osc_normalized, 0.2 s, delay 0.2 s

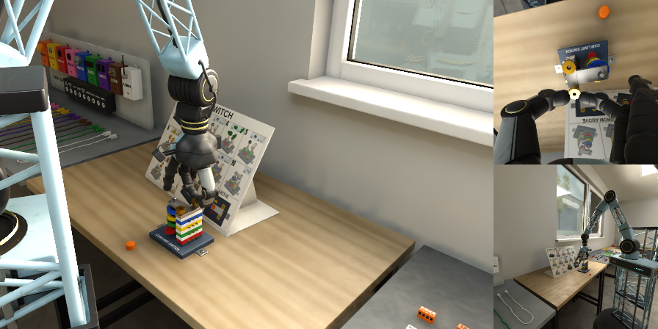R 249 -421 119, 0 0 -100, 98 18 0, 14, tips 0 -22 158, 30 101 174, 0 15 160, -30 105 172. Camera -610 -166 636, 83 -37 -43, -39 -92 3

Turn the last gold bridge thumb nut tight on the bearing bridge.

[0.001, 0.000, 0.000, 0.002, -0.003, -0.435, 0.81, 0.000, -0.034, 0.013, 0.000, 0.009, -0.005, 0.000, 0.045, 0.016, 0.000, 0.000, 0.000]
